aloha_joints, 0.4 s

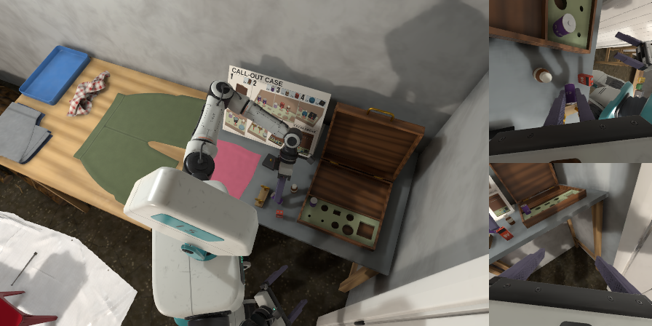R joints -34 40 -31 137 -4 -33 43, 300 -82 809, 65 51 -56, 36 -86 -37, 128. L joints 71 76 -93 111 116 -71 7, 299 249 858, -30 -51 -81, -21 -79 58, 25. Torso joints 376. Base. Camera 208 -227 2114, -1 46 -89, 99 -13 -8
[1.232, 1.320, -1.631, 1.933, 2.018, -1.235, 0.117, 0.19, -0.587, 0.699, -0.538, 2.393, -0.068, -0.576, 0.759, 1.00, 0.376, 0.000, 0.000, 0.000]

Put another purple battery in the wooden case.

[1.225, 1.287, -1.638, 1.864, 2.087, -1.280, 0.345, 0.00, -0.587, 0.699, -0.538, 2.393, -0.068, -0.576, 0.759, 1.00, 0.376, 0.000, 0.000, 0.000]
